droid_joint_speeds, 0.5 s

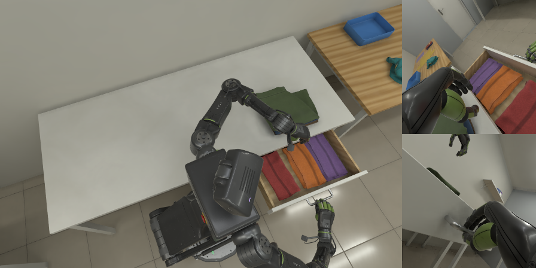R joints 46 40 -95 48 32 64 34, 528 -190 713, 43 70 -56, 31 47 83, 8, tips 15 38 123, 21 59 124, 5 63 125, -12 60 121, -27 60 110. L joints 82 43 -72 120 56 -81 55, 479 96 986, 8 -1 -100, -94 34 -8, 34, tips 15 -22 124, 21 -71 125, 4 -71 125, -13 -72 122, -28 -74 110. Torso joints 374. Base. Camera -107 -155 2066, 16 40 -90, 91 -41 -2

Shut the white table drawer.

[-0.02, -0.08, 0.07, 0.18, 0.02, -0.24, -0.12, 1.00, 0.000, 0.000, 0.000, 0.000, 0.000, 0.000, 0.000, 0.000, 0.000, 0.000, 0.000, 0.000, 0.000, 0.000, 0.000, 0.00, 0.00, 0.00, 0.00, 0.00, 0.00, 0.00, 0.64, 0.000, 0.000, 0.000, 0.000, 0.000, 0.000, 0.000, 0.000, 0.000, 0.000, 0.000, 0.000, 0.000, 0.000, 0.000, 0.000, 0.000, 0.000, 0.000]
